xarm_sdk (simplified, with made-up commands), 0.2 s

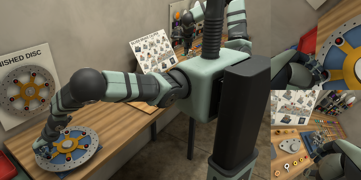R 454 -297 1072, 0 0 -100, 62 -79 0, 23, tips 13 21 104, 20 58 105, 5 57 105, -9 34 55. L 310 621 908, -1 0 -100, -61 -79 1, 3, tips 12 -31 105, 20 -47 105, 5 -47 105, -9 -34 56. Base. Camera -409 618 1511, 75 -45 -49, -55 -83 -8
right.set_servo_cartesian([453.8, -297.5, 1071.7, -179.9, -0.1, 38.1])
right.set_gripper_position(247)
right.move_thumb(12.7, 21.3, 104.3)
right.move_index(19.6, 57.5, 105.0)
right.move_middle(5.0, 57.1, 104.9)
right.move_ring(-8.6, 34.0, 55.0)
left.set_servo_cartesian([309.7, 620.8, 908.1, 179.6, 0.2, -37.9])
left.set_gripper_position(34)
left.move_thumb(12.4, -31.4, 104.8)
left.move_index(20.3, -47.3, 105.0)
left.move_middle(5.1, -47.2, 105.3)
left.move_ring(-8.6, -33.6, 55.6)
base.move(0.0, 0.0, 0.0)

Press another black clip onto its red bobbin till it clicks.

right.set_servo_cartesian([454.0, -297.4, 1071.6, -179.9, -0.1, 38.1])
right.set_gripper_position(246)
right.move_thumb(12.0, 20.6, 104.5)
right.move_index(19.6, 58.4, 104.6)
right.move_middle(5.0, 57.7, 104.9)
right.move_ring(-8.6, 34.0, 54.9)
left.set_servo_cartesian([308.9, 620.9, 899.7, 179.6, 0.2, -37.9])
left.move_thumb(12.4, -31.6, 104.8)
left.move_index(20.2, -47.9, 105.8)
left.move_middle(5.1, -47.6, 105.8)
left.move_ring(-8.7, -33.6, 55.7)
base.move(0.0, 0.2, 0.0)
